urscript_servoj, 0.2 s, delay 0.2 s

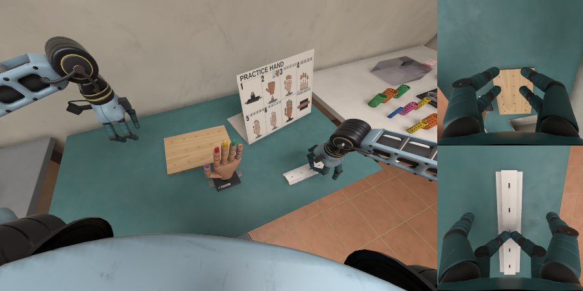R joints 99 74 -120 117 -111 73 21, 419 -359 42, 11 -20 -97, -88 -47 0, 112, tips 19 -66 131, 19 66 131, -19 8 131, -19 -8 131. L joints 117 80 -109 121 -82 94 59, 389 322 199, 0 0 -100, 95 31 0, 33, tips 19 24 131, 19 -25 131, -19 -24 131, -19 24 131. Torso joints 658. Base. Camera 123 7 566, 55 6 -83, 10 -99 0
servoj([1.7276, 1.2907, -2.1009, 2.0467, -1.9392, 1.2819, 0.3581]) # right
rq_move(0) # right
set_thumb([0.019, -0.066, 0.131]) # right
set_index([0.019, 0.066, 0.131]) # right
set_middle([-0.019, 0.008, 0.131]) # right
set_ring([-0.019, -0.008, 0.131]) # right
servoj([2.0486, 1.3907, -1.9000, 2.1187, -1.4248, 1.6487, 1.0328]) # left
rq_move(180) # left
set_thumb([0.019, 0.024, 0.131]) # left
set_index([0.019, -0.025, 0.131]) # left
set_middle([-0.019, -0.024, 0.131]) # left
set_ring([-0.019, 0.024, 0.131]) # left
set_torso([0.658])
set_base([0.000, 0.000, 0.0000])

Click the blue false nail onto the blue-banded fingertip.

servoj([1.7341, 1.2956, -2.0962, 2.0519, -1.9339, 1.2913, 0.3544]) # right
set_thumb([0.019, -0.065, 0.131]) # right
set_middle([-0.019, 0.004, 0.129]) # right
set_ring([-0.019, -0.004, 0.130]) # right
rq_move(181) # left
set_ring([-0.019, 0.025, 0.131]) # left
set_base([0.000, 0.000, -0.0003])
